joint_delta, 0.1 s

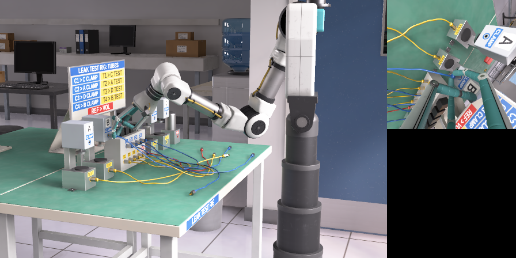R joints 21 5 -38 106 -14 -90 45, 644 -78 160, 66 -10 -74, 73 -12 67, 36, tips 0 53 154, 11 3 200, -8 4 198. Torso joints 467. Base. Camera -22 1854 562, 20 -96 -18, -98 -20 0

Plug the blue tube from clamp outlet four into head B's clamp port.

R502499500499500499500497t500500500i484496494m519496492 B500500500
